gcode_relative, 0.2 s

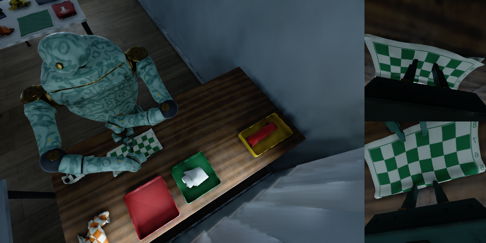R 463 -12 44, -28 0 -96, 0 100 0, 39. L 338 -11 43, 21 -1 -98, -1 100 -1, 37. Base. Camera 763 118 1005, -37 21 -91, 50 87 0

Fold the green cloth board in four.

T1 G91 G1 X-0.7 Y-0.1 Z-3.6
T2 G91 G1 X-0.5 Y0.2 Z-3.6
